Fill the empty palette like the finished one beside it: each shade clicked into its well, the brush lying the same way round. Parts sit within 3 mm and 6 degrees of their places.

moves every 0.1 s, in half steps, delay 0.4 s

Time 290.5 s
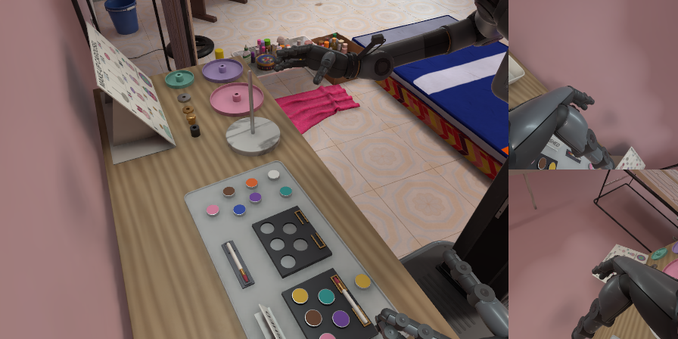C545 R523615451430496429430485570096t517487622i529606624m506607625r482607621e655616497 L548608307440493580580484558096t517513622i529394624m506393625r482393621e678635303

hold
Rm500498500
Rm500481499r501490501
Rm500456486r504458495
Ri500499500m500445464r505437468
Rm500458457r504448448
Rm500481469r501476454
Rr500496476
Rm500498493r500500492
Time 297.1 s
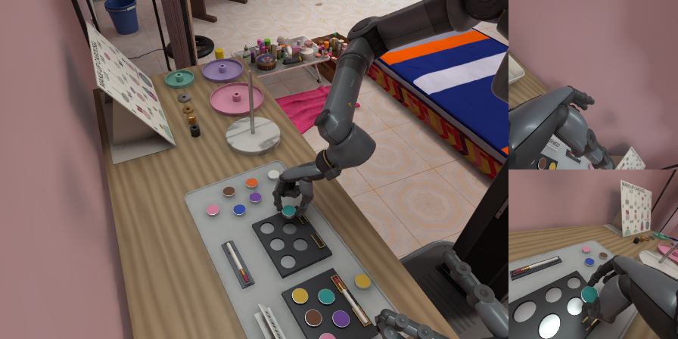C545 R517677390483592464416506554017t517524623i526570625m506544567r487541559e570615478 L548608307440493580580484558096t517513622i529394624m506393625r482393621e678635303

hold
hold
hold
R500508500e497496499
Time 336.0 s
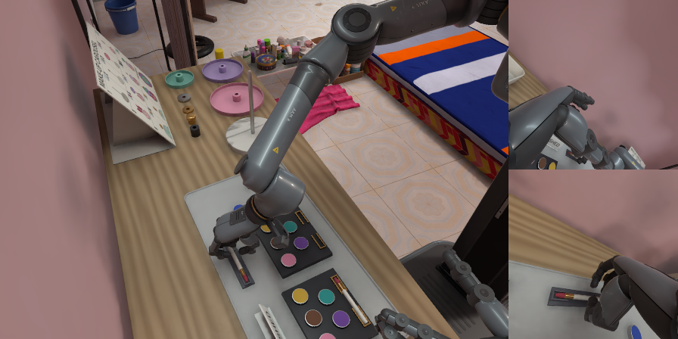C545 R484681365501600500400501501006t517530607i525562609m506544575r487540567e548587429 L548608307440493580580484558096t517513622i529394623m506393625r482393621e678635303

R500516500
R502508499500498500500
hold
hold
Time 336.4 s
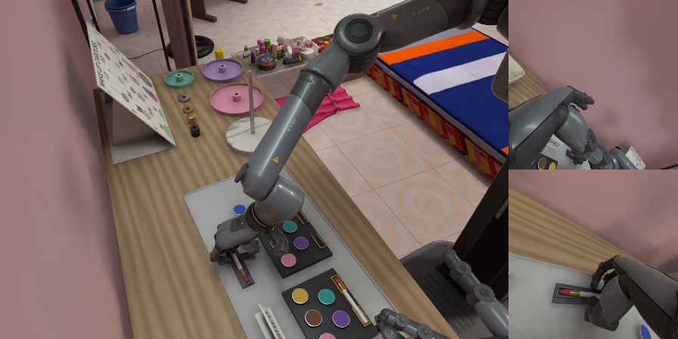C545 R484688365501600500400501501006t517530607i525562609m506544575r487540567e549591427 L548608307440493580580484558096t517513622i529394623m506393625r482393621e678635303

R500502500t500502501i500498501
Rt500504501i500496501
Ri500495500
R501502502t500504500i499495500
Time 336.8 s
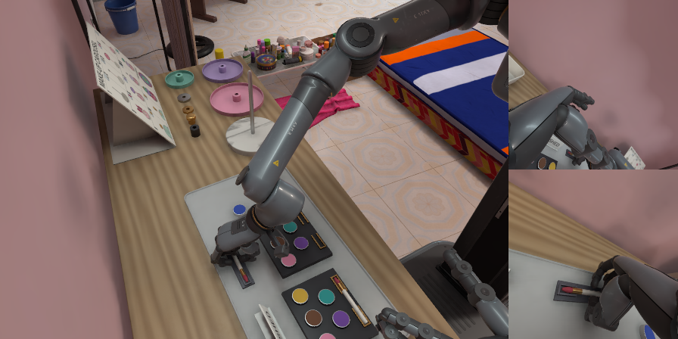C545 R484689364501600500400501501006t517531607i525562608m506544575r487540567e550591427 L548608307440493580580484558096t517513622i529394623m506393625r482393621e678635303

Ri499495500
Rt500502500i499495500
Rt500498500i499495500
Rt500500499i500499499m500500499
Rt501503498i500498498m500500497r500501498
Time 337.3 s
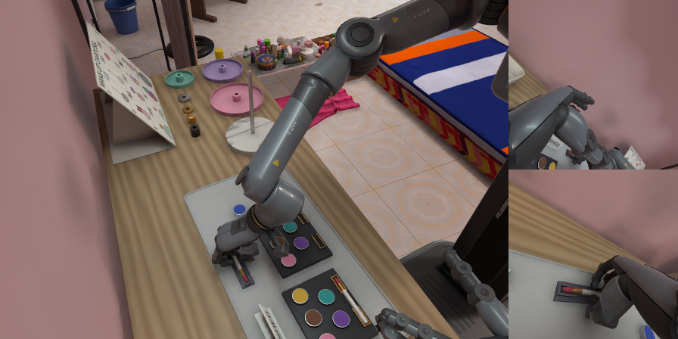C545 R484688364501600500400501501000t517535608i525557609m506544575r487540567e549591427 L548608307440493580580484558096t517513622i529394624m506393625r482393621e678635303

Rt501505498i500498498r500500497
Rt501505498i500496498m500500497r500500497
Rm500500497r500500497
R500500500m500500497r500500497
R502494499m500500497r500500497
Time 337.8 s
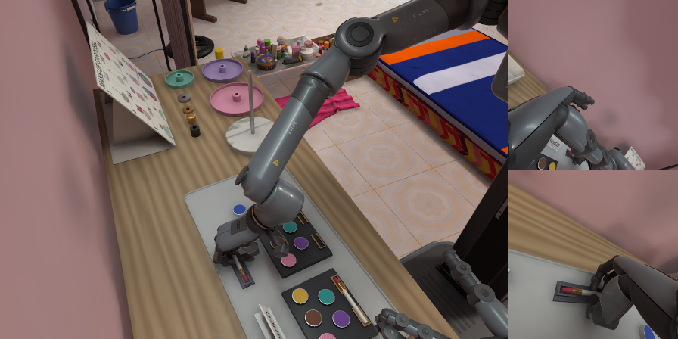C545 R484688365501600500400501501000t517535607i525555608m506544573r487540566e549591427 L548608307440493580580484558096t517513622i529394623m506393625r482393621e678635303

R503486501500504500500m500500497r500500497
R504482503500510500500m500500497r500500497
R506482503500518500500
R511484503500528500500m500500497r500501498
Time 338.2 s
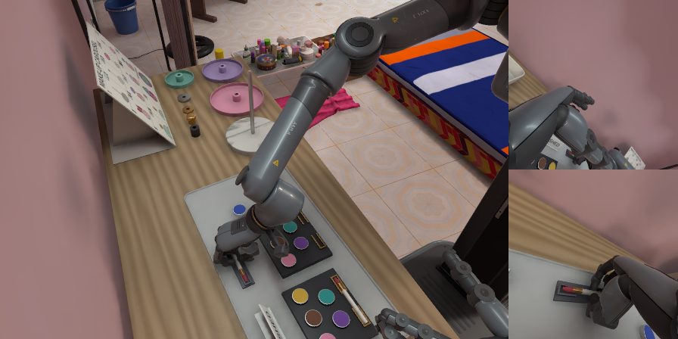C545 R484688365501600501400501501000t517536607i525555609m506544569r487540561e549591427 L548608307440493580580484558096t517513622i529394624m506393625r482393621e678635303

R514486504500534500500
R516490505500538500500
R517492506500538500500m500501498r500501499
R516492507502538499500
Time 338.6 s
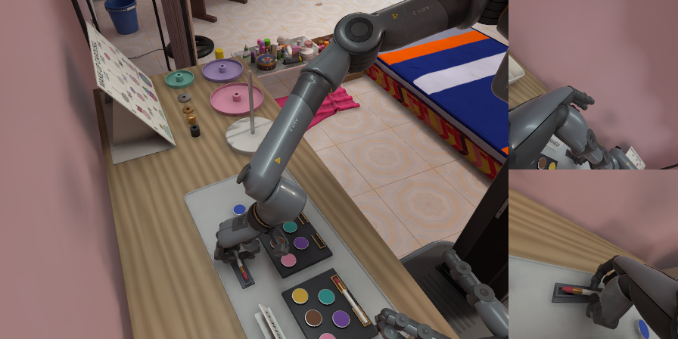C545 R485685365501600500401501511000t517536607i525554609m506544567r487540559e549588427 L548608307440493580580484558096t517513622i529394624m506393625r482393621e678635303

R516492507502536499500
R519492505499536498500
R517492506499538498500
R518494508500536500500
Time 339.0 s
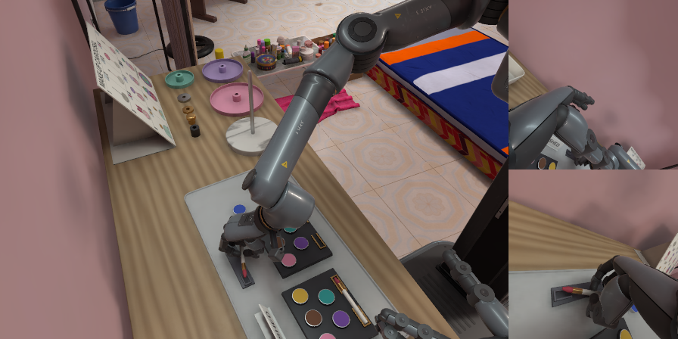C545 R489683366501600500407501538000t517536607i525554609m506545564r487542557e550588423 L548608307440493580580484558096t517513622i529394623m506393625r482393621e678635303

R520496507500536500500
R520496507500538500500
R520496507501538497500
R518496508501536497500
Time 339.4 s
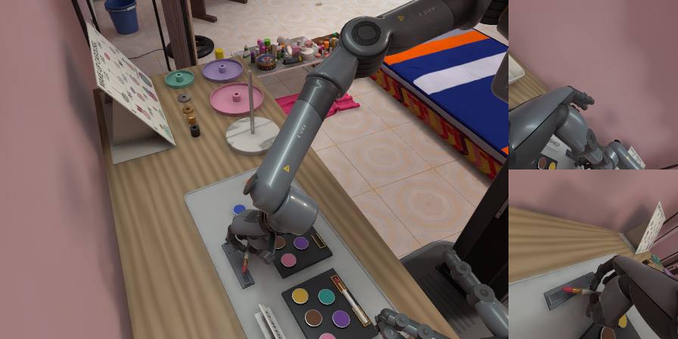C545 R492681368502600499421502561000t517536607i525554609m506545563r487542557e551589419 L548608307440493580580484558096t517513622i529394624m506393625r482393621e678635303

R518496508500536500500
R521498509500538500500
R521498509500536500500
R521498509499536498500
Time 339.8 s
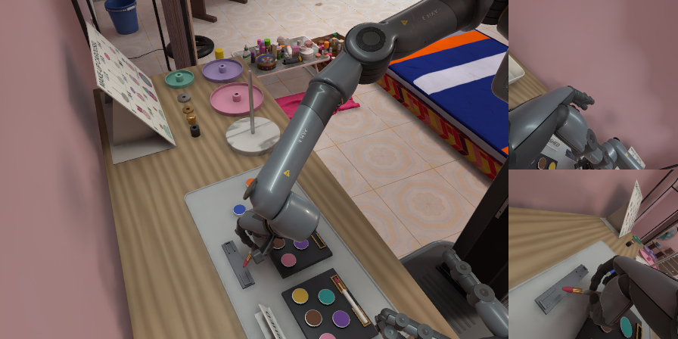C545 R496680369503600499441503581000t517536607i525554609m506545563r487542557e552591416 L548608307440493580580484558096t517513622i529394624m506393625r482393621e678635303

R521498509499536498500
R521498509500538500500
R521496509500538500500
R521498509500536500500
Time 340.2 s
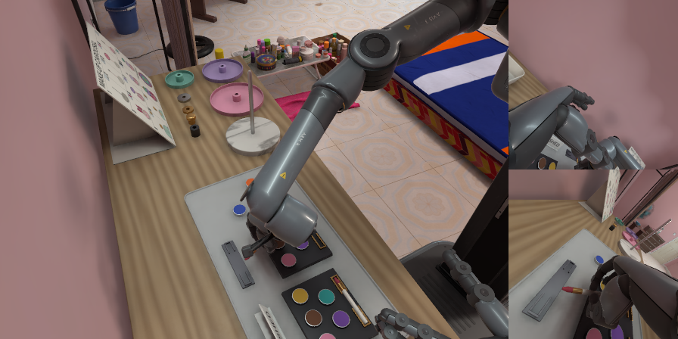C545 R501680371502600498465503594000t517536607i525555609m506545563r487542557e554592413 L548608307440493580580484558096t517513622i529394623m506393625r482393621e678635303

R520498507500536500500
R521498509497538499500
R521498509497536499500
R521500509500536500500
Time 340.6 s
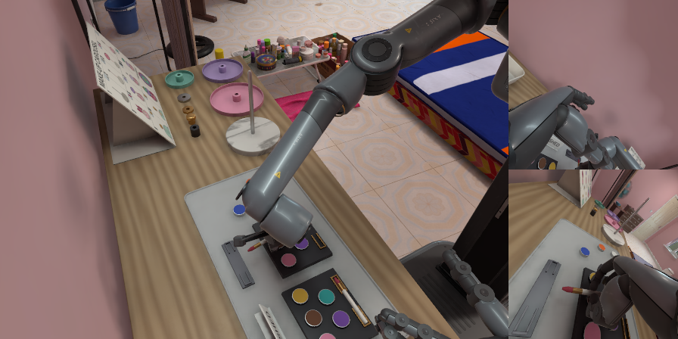C545 R505679373502600497493503600000t517536607i525555609m506545563r487542557e555594412 L548608307440493580580484558096t517513622i529394623m506393625r482393621e678635303

R521500509500538500500
R520498507500538500500
R520498507499536498500
R521500509497536499500
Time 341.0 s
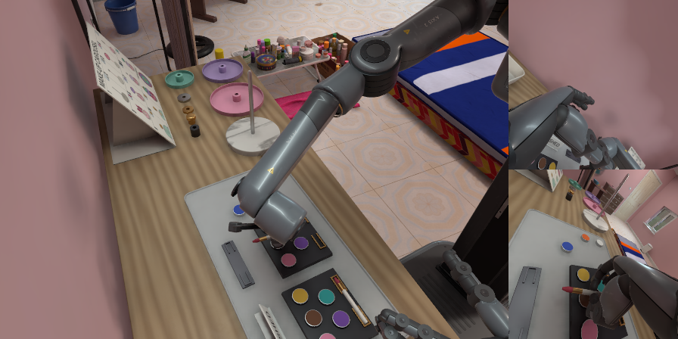C545 R510679375501600495520505598000t517536607i525554609m506545563r487542557e555595413 L548608307440493580580484558096t517513622i529394623m506393625r482393621e678635303

R521502509498536501500
R519500510500536500500
R521500509499536498500t500503500i500496498r500501500
R520500507498538501500
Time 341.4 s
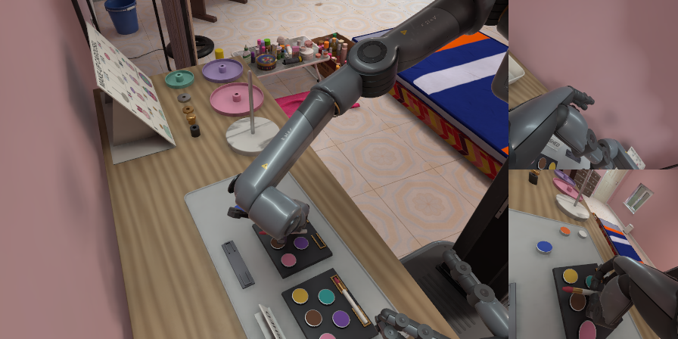C545 R514679376500600495547505588000t517536607i525554609m506545563r487542557e554597417 L548608307440493580580484558096t517513622i529394624m506393625r482393621e678635303

R520502507498538501500
R518502508500536500500
R518502508499536498500
R519502505498538501500
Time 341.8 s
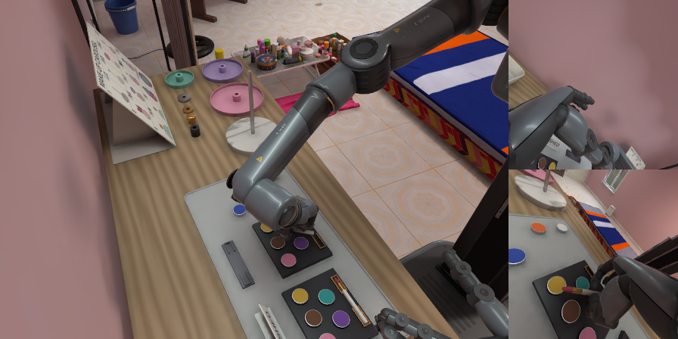C545 R518679378498600495569505572000t517536607i525554609m506545563r486542557e553598423 L548608307440493580580484558096t517513622i529394624m506393625r482393621e678635303

R519502505498538501500
R517502506498536501500t501504498i500495497
R518504508498536501500
R517506506498536501500
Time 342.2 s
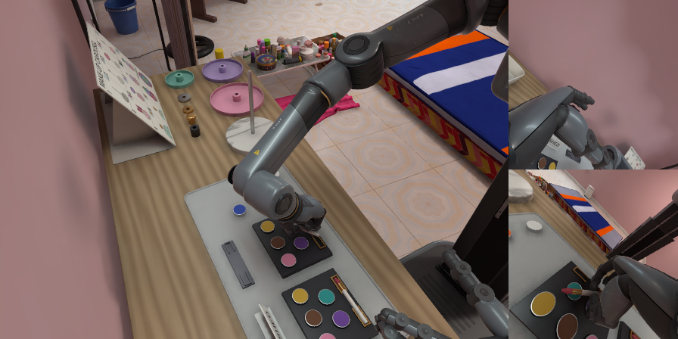C545 R522679380496600495586506550000t517536607i525554609m506545563r486543557e552600431 L548608307440493580580484558096t517513622i529394623m506393625r482393621e678635303

R515506506500536500500
R512506505499532498500
R512508505497526499500
R509510504498520501500
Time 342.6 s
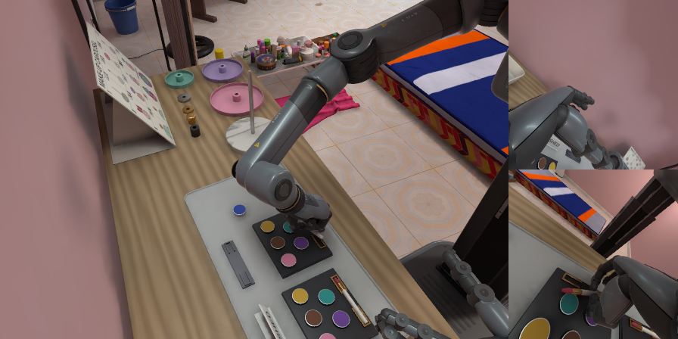C545 R526680381494600496597507525000t517536607i525554609m506545563r486543557e552603440 L548608307440493580580484558096t517513622i529394623m506393625r482393621e678635303

R506512503500512500500
R503510501
R502508499
R500504500500500500500
